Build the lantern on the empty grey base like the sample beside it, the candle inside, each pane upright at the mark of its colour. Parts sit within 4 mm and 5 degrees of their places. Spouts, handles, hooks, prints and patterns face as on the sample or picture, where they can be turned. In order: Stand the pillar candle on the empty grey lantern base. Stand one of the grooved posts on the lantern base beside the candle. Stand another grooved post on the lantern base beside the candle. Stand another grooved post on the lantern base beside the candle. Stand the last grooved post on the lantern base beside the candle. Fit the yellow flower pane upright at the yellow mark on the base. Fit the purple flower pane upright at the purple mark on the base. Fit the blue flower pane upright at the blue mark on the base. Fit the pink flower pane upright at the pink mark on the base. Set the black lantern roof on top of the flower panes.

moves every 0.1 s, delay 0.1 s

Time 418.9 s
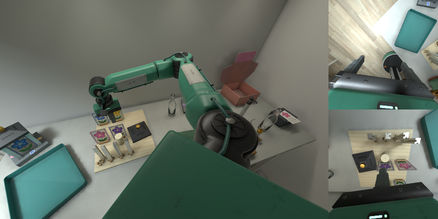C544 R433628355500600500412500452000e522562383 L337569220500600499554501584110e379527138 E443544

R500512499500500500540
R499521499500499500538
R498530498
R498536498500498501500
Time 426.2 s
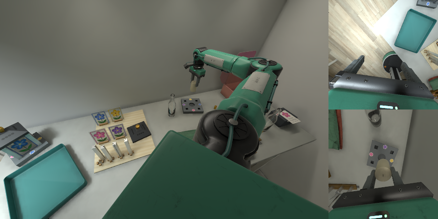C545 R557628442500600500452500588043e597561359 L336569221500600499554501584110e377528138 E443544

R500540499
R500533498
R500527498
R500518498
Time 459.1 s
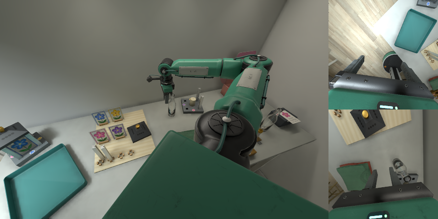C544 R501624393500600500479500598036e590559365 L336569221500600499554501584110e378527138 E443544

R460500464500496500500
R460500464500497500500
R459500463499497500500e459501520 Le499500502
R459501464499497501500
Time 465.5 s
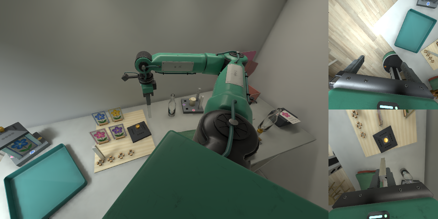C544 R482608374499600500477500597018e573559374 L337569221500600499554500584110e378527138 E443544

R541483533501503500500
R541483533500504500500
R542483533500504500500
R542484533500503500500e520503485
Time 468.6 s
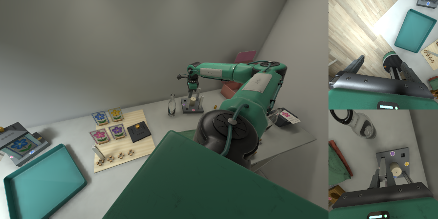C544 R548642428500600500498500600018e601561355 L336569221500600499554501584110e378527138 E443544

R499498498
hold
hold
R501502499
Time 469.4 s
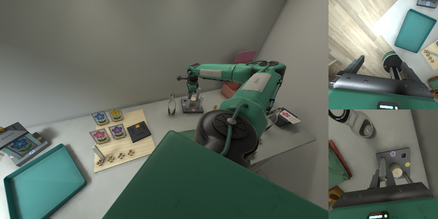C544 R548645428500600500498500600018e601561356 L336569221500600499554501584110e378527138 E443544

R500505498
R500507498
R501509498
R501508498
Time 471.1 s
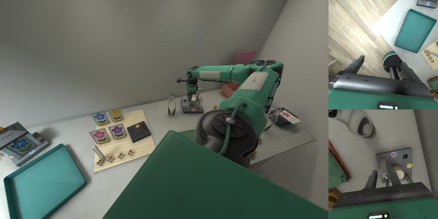C544 R548648428500600500498500600036e600560357 L336569221500600499554501584110e378527138 E443544

R493454493500503500500e508505492
R486453488500507500500
R476461481500509500500
R467470474500510500500
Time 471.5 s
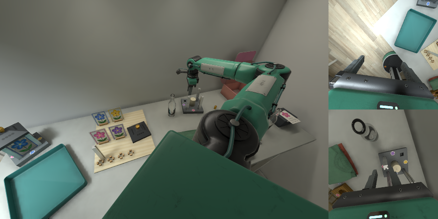C544 R545630425500600500503500600036e603562353 L336569221500600499554501584110e378527138 E443544

R460482469500511500500
R458492467500511500500
R458498467499510500500e487501512
R457501466499510500500e483502515
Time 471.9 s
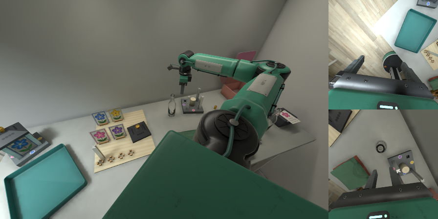C544 R529621413500600501519499598036e602561355 L336569221500600499554501584110e378527139 E443544

R457502467500511500500
R457502467500511500500
R458503467499510500500
R457502466500510501500
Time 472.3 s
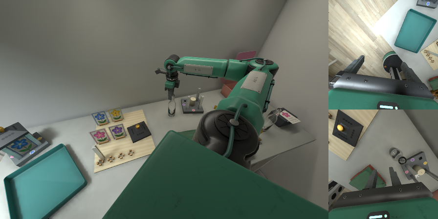C544 R509622399501600501534499594036e594561361 L336569221500600499554501584110e378527138 E443544

R457502467500511501500
R458502467500511500500
R457503467500510500500
R458503467500510501500
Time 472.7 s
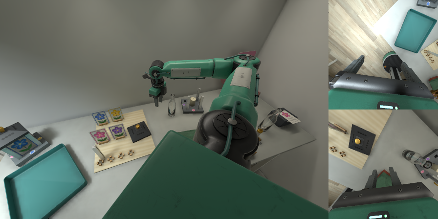C544 R490624385501600501549499587036e582560370 L336569221500600499554501584110e378527138 E443544

R458502467499511501500e458498520
R458502467499511500500e453498519
R458502467500511500500e450499517
R458503467500510500500e449500515
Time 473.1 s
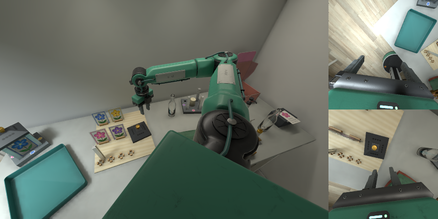C544 R471626371501600500562499578036e563560378 L336570221500600499554501584110e378527138 E443544

R458502467500510500500e446499511
R458502468500511501500e445500508
R458503468500511501500e445501504
R458503468500510500500
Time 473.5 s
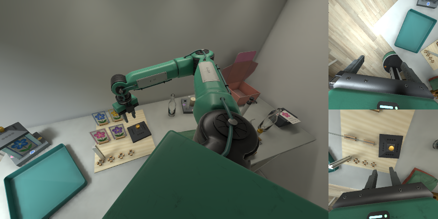C544 R453627357501600500574499567036e541559383 L337569221500600499554501584110e378527138 E443544

R458502467500510500500
R458502468500511500500
R459504468500511501500
R461505469500510501500e448502488
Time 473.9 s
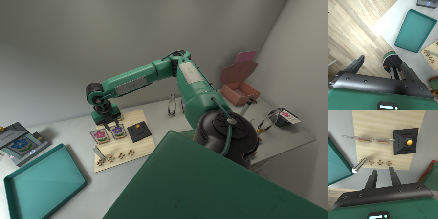C544 R433628342501600500584499554036e516561382 L337569220500600499554501584110e379527138 E443544

R464507472500510501500
R468508475500511501500
R476511481500510500500
R483513486500509500500
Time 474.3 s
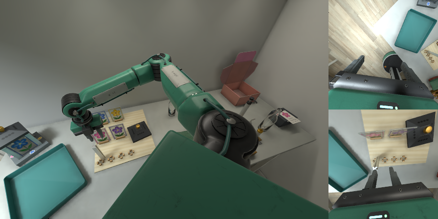C544 R417631330501600501592499540036e496562377 L337569220500600499554500584110e379527138 E443544

R491512492500507501500
R496509497
R500505499
hold
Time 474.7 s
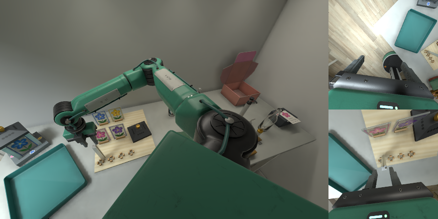C544 R412637326501600501595499531036e490565374 L337569220500600499554500584110e379527138 E443544

hold
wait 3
R502500501
R503500502
hold
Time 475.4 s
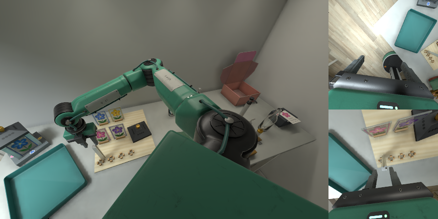C544 R412637326500600501595500531036e490566374 L337569220500600499554500584110e379527138 E443544

hold
hold
R502507499500501500500
R503515498
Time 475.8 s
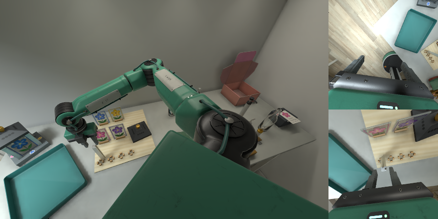C544 R412637326500600501595499531036e490566374 L337569220500600499554500584110e379527138 E443544

R502524499
R501528500
R502521500
R502511499
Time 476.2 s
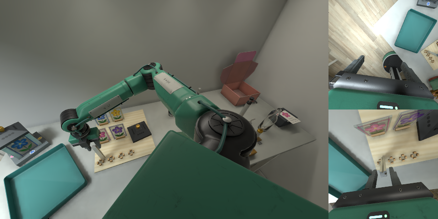C544 R412647326501600501595499530036e490571373 L337569220500600499554500584110e379527138 E443544

R501504500
R501500500
hold
R501499500500501500464
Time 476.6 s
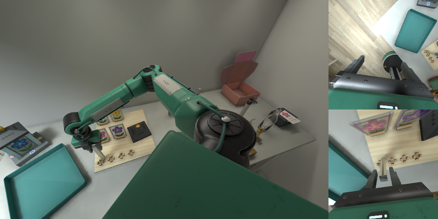C544 R412650326501600501595499530036e489573373 L337569220500600499554500584110e379527138 E443544

hold
hold
hold
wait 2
R501491500
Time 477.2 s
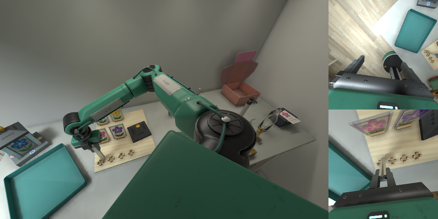C544 R412650326501600501596499529018e489573373 L337569220500600499554500584110e379527138 E443544

R502481500
R502470501e502483503
R504461502
R508454507500505500500
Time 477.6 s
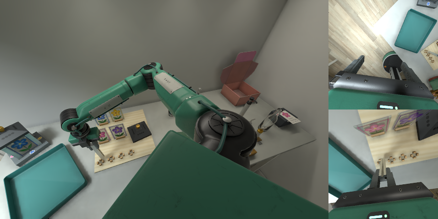C544 R413643326500600500596499529018e490569373 L337569220500600499554500584110e379527138 E443544

R514450512500511500500
R522454519500514500500
R528461525500514500500
R534469530499514500500
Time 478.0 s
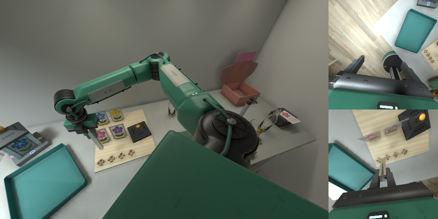C544 R418623331500600501599500516018e499559378 L337569220500600499554500584110e379527138 E443544

R537477533499514500500e544489510
R539484536500514499500
R540488536500514499500
R541490536500514500500
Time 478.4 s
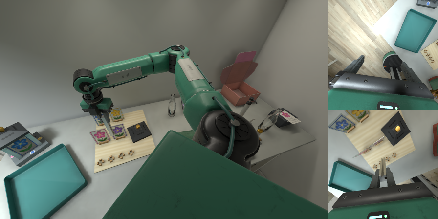C544 R433613345500600500600500495018e519555382 L337569220500600499554500584110e379527138 E443544

R540489537501514500500
R540489537501514500500
R540489536500514500500
R540489535500514499500
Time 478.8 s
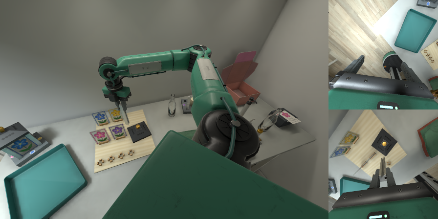C544 R450609362500600500596500474018e541555383 L337569220500600499554500584110e378527138 E443544

R540489536500514499500
R540489536500514500500
R540489536500514500500
R540489536501514500500
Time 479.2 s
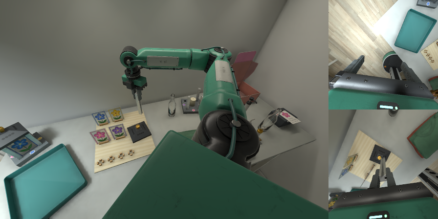C544 R468604378500600499589500454018e561556379 L337569220500600499554500584110e378527138 E443544

R539489536501514499500
R539489535500514499500
R540489536500514500500
R540488536501514500500
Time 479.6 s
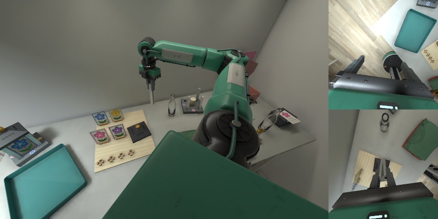C544 R485600394501600499577499436018e575558374 L337569221500600499554501584110e378527138 E443544

R540488535501514500500
R539489535501514500500
R539489536500514500500
R539489536500514499500
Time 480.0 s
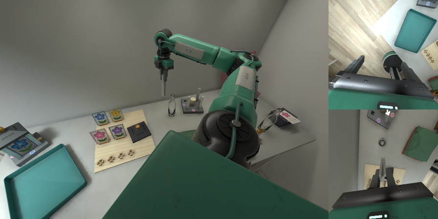C544 R502595410500600499561500421018e584559369 L336569221500600499554501584110e378527138 E443544

R539489536501514499500
R539489535501514500500e503503498
R540488535501514500500e501503500
R540489535501514500500e497500502
